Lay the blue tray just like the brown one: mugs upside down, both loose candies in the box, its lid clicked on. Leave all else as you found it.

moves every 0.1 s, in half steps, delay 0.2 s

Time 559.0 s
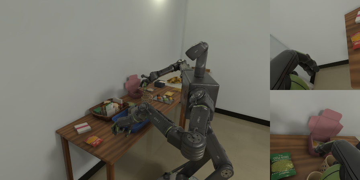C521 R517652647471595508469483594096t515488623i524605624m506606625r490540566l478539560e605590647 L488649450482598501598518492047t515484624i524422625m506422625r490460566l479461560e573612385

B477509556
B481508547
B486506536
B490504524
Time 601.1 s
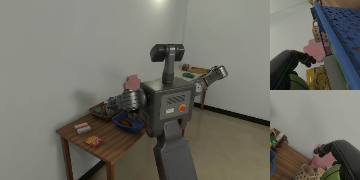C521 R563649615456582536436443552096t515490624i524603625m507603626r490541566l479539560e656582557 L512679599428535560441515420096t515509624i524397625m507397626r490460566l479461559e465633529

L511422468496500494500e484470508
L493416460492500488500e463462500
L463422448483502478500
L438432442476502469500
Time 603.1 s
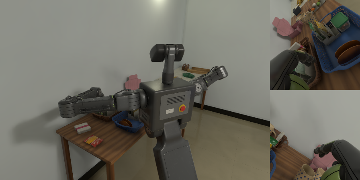C521 R563649615456582536436443552096t515490624i524603625m507603626r490541566l479539560e656582557 L447657545497600509448506415096t515512623i524394624m507394626r490460566l479461559e416602448

L417550455476504469500
L419554456474504468500e492516540
L422560459474502468500
L428562464477502471500
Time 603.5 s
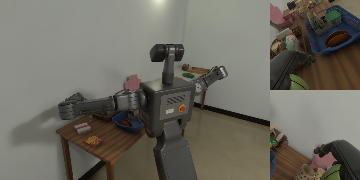C521 R563648615456582536436443552096t515490624i524603625m507603626r490541566l479539560e656582557 L429668534520598492448504414096t514512623i524394624m507394626r490460566l479461559e417604447

L449558472482502480500
L468544483489500489500
L487524490495500496500
L498506495
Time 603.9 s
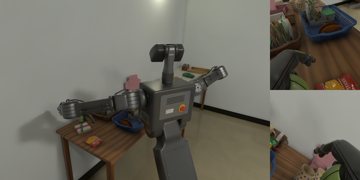C521 R562649615456582536436443552096t515490624i524603625m507603626r490541566l479539560e656582557 L415680526540589477447501415096t514512623i524394624m507394626r490460566l479461559e416610459

L501498498
hold
hold
hold
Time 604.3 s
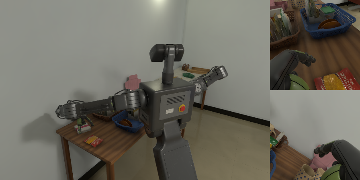C521 R563648615456582536436443552096t515490624i524603625m507603626r490541566l479539560e656582557 L413684524541587475447500415096t514512623i524394624m507394626r490460566l479461559e416612461

L502498501
hold
L502498501
hold
hold
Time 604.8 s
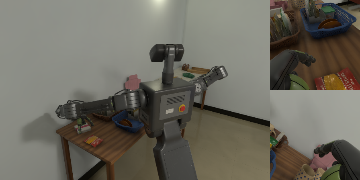C521 R563649615456582536436443552096t515490624i524603625m507603626r490541566l479539560e656582557 L413684525541587475447500415096t514512623i524394624m507394626r490460566l479461559e416612462

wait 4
L518508488
L537520479
L551536471500502500500
L553548472
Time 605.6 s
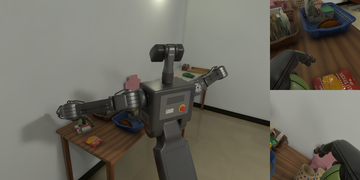C521 R563649615456582536436443552096t515490624i524603625m507603626r490541566l479539560e656582557 L415685523541588475447500415096t514512623i524394624m507394626r490460566l479461559e416612461

L536554480
L515554491
L503548499
L500538500
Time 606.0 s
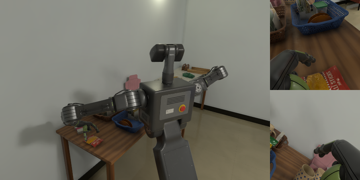C521 R563648615456582536436443552096t515490624i524603625m507603626r490541566l479539560e656582557 L424697518541587474447500415096t515512623i524394624m507394626r490460566l479461559e417615457

L501528498e501512518
L503520499
L502508501
Lm498499500
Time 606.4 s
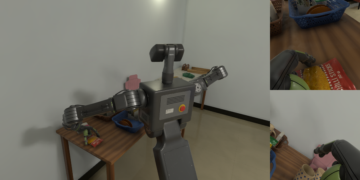C521 R563648615456582536436443552096t515490624i524603625m507603626r490541566l479539560e656582557 L424704519541587474447500415096t515512623i524394624m508394625r490460566l479461560e418618460

L502504496
hold
Lm497498500
hold
Lm496498500
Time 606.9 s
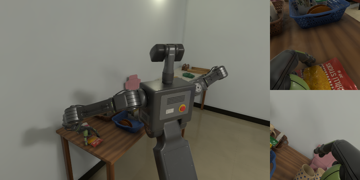C521 R563648615456582536436443552096t515490624i524603625m507603626r490541566l479539560e656582557 L424704519541588475447501415096t515512623i524394624m508394625r490460566l479461559e418619460

hold
Lm496498500
Lm496498500
Lm496498500
hold
Lm495498500
L500506500
L500510500m495498501
hold
L501510498
L501510498495500502500
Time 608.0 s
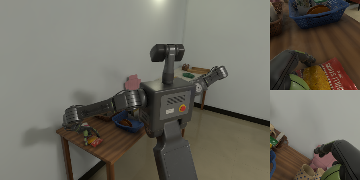C521 R563648615456582537436443552096t515490624i524603625m507603626r490541566l479539560e656582557 L424704519542588476446502416096t515512623i524394624m507394625r490460566l479461559e418619460

hold
Lm494497500
hold
L503504499
L503502499t500487501i500512501m497507500
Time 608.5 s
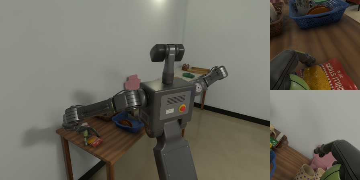C521 R563648615456582537436443552096t515490624i524603625m507603626r490541566l479539560e656582557 L424704519542587476446503416096t515512623i524394624m507394625r490460566l479461559e418619461

L500502500t500483501i500516501m500512500
Li500515501
Lt500489500i500511500m500513500
Li500506500m499513500
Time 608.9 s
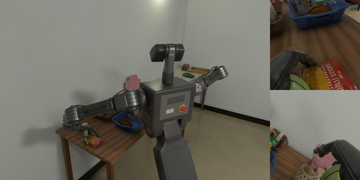C521 R563649615456582536436443552096t515490624i524603625m507603626r490541566l479539560e656582557 L424704519542587475446502416078t515498624i524409625m507400625r490460566l479461559e418619461

Li500505500m499513501
Lt500494500i500501500m499502501
Li499501500r500500498l500500499
Lt500495500l500500498
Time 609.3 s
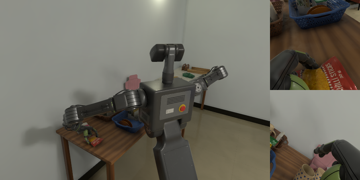C521 R563648615456582536436443552096t515490624i524603625m507603626r490541566l479539560e656582557 L424704519542587475446501416066t515492624i524414625m507408625r490460566l479461560e418619461

Li500502500m499500500r500500497
Lt501497500i500502500l500499498
hold
Lt500497500m499501501
Lt500497500i500502500m499502501
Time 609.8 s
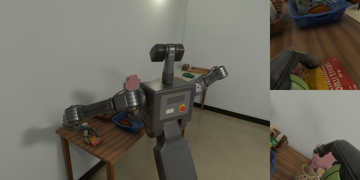C521 R563649615456582536436443552096t515490624i524603625m507603626r490541566l479539560e656582557 L424704519542587475446501416064t515489624i524414625m508406624r490460563l478460557e418619460

L502492496
L502480494
L502458496i500502500
L501436498
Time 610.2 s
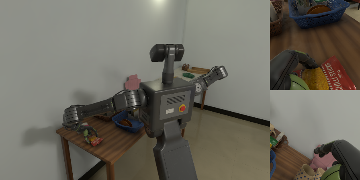C521 R563649615456582536436443552096t515490624i524603625m507603626r490541566l479539560e656582557 L424703519541587474446500416062t515488624i524414625m507407625r490460563l478460557e418619460

L514420508504500506500t500498500i500502500
L535412521510500513500m500501500
L555416536517500522500
L569428544521498528500t500498500
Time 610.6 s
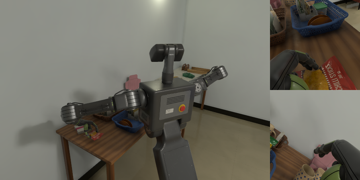C521 R562648615456582536436443552096t515490624i524603625m507603626r490541566l479539560e656582557 L427687521537590477446501416061t515487624i524415625m507408625r490460563l478460557e417610451

L578440552524498531500
L583448556526498530500
L585454557525498530500t500498500i500502500
L585458557523498529500e493494527
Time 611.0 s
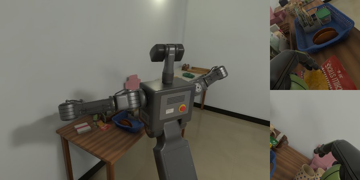C521 R563648615456582536436443552096t515490624i524603625m507603626r490541566l479539560e656582557 L440676531518598491447502415060t515487624i524415625m507408625r490460563l478460557e417605446

L586464559523498527500
L585468561522500526500t500498500m500501500
L587472562522498526500
L584474563522498526500
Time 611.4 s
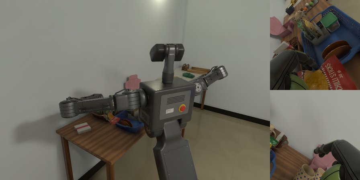C521 R563649615456582536436443552096t515490624i524603625m507603626r490541566l479539560e656582557 L460667547495599510446505416059t515487624i524416625m507408625r490460563l478460557e416605456

L584478563522498524500t500498500
L586480564522498524500e522538624
L586484564523496527500e537538635
L586486564523498527500
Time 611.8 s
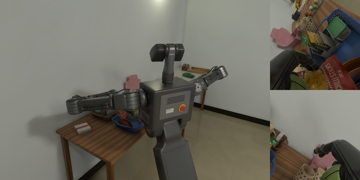C521 R563649615456582536436443552096t515490624i524603625m507603626r490541566l479539560e656582557 L478662561477594525446508417059t515486624i524416625m507409625r490460563l478460557e418613479

L588490565523498527500t500499500
L588494565525498530500
L587500562526498532500r500500501l501500501e594530617
L589504563526498532500e603524606
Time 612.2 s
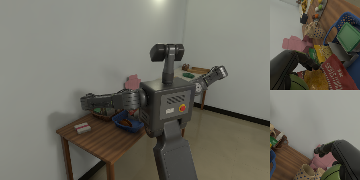C521 R563649616456582536436443552096t515490624i524603625m507603626r490541566l479539560e656582557 L496660576458582539445511417059t515486624i524416625m507409625r490460563l478460557e432621507

L587510562527498535500i500501500e611524592
L585518561529498536500t500499500r500500501l500501501e616524574
L569524548525500530500t500500499e599524550
L547528533518502520500t500500499e568518528
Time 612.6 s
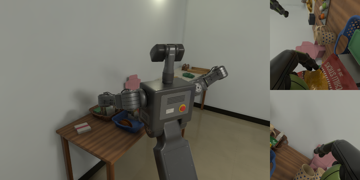C521 R563649616456582536436443552096t515490624i524603625m507603626r490541566l479539560e656582557 L512661589441563550444513418059t515486624i524416625m507409625r490460564l479460558e449625523

L520522515511502511500t500499500
L506508502
L499500497500500500500
Lt500498500
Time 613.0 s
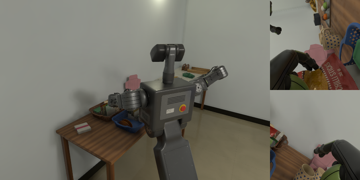C521 R563649616456582536436443552096t515490624i524603625m507603626r490541566l479539560e656582557 L521665596433548557442514420060t515487624i524416625m507409625r490460564l479461558e465629531

Lt500497500
Lr500500499l500499499
L496504500506500507500t500498500
L490512504516500520500
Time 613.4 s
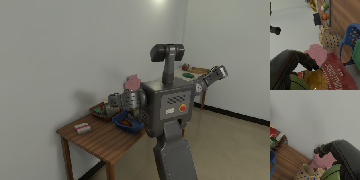C521 R563649616456582536436443552096t515490624i524603625m507603626r490541566l479539560e656582557 L521666596433548557442514420059t515486624i524416625m507409625r490460564l479461558e465629531

L484524508526500532500
L478534512533500542500e526530494
L481538509527500535500t500499500e523542486
L488540504516502520500t499500500r500500501l500501501e515542480
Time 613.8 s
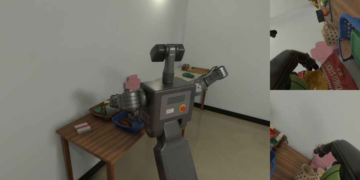C521 R563649615456582536436443552096t515490624i524603625m507603626r490541566l479539560e656582557 L517670598426523563439515422058t515486624i524416625m507409625r490460563l479460557e469633530

L493540501505502504500t499500500e507540477
L494540498498502495500e502534479
L497540497495502491500t500499500
L499534497495502491500
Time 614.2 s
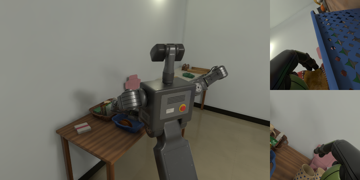C521 R563649616456582536436443552096t515490624i524603625m507603626r490541566l479539560e656582557 L516677599425513565437515424059t515487624i524416625m507409625r490460564l478461558e471639527

L498528499496502494500t501498500r500500499l501499499
L498526499497500497500i500502500m500501500
L495520496497500497500t500497500
L496512494
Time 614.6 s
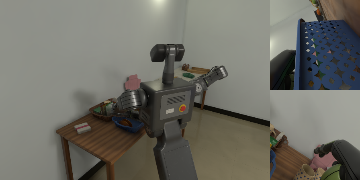C521 R563649615456582536436443552096t515490624i524603625m507603626r490541566l479539560e656582557 L515685599426519565437515424059t515487624i524416625m507409625r490460564l479461558e471644524

L493504491t500498500
L495500491499500502500t500499500
L498498495497500503500
L501500498494500504500i500501500
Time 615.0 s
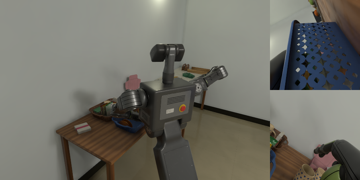C521 R563649615456582536436443552096t515490624i524603625m507603626r490541566l479539560e656582557 L514688598427520565437515424058t515486625i524417625m507409625r490460564l479460557e471645523

L502500501494500504500
Lr500500501l500501501
hold
hold
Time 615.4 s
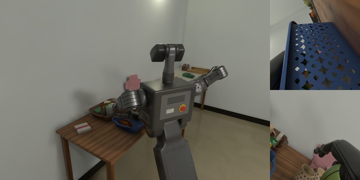C521 R563649616456582536436443552096t515490624i524603625m507603626r490541566l479539560e656582557 L515688598426520564437510423058t515486625i524417625m507409625r491460564l479460557e471645524

Lt500500499
hold
hold
L498496495t500499500
hold
